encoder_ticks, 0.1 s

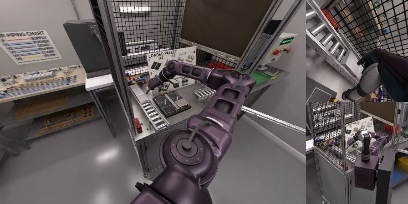R joints 80 110 -85 96 122 -53 -78, 343 -518 122, 26 -24 -94, 69 72 0, 47, tips 13 -2 104, 12 80 106, 5 37 62, -8 33 55, -17 33 50. Torso joints 687. Base. Head -60 43. Camera 90 -76 513, 36 -63 -68, -87 -50 0
2955,3297,1084,3142,3431,1447,1164,47,13,-2,104,12,80,106,5,37,62,-8,33,55,-17,33,50,687,0,0,2048,1363,2537

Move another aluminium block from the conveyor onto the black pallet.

2972,3230,1084,3071,3474,1375,1066,48,13,-3,104,12,80,106,5,36,61,-8,34,55,-17,33,51,687,0,0,2048,1364,2537
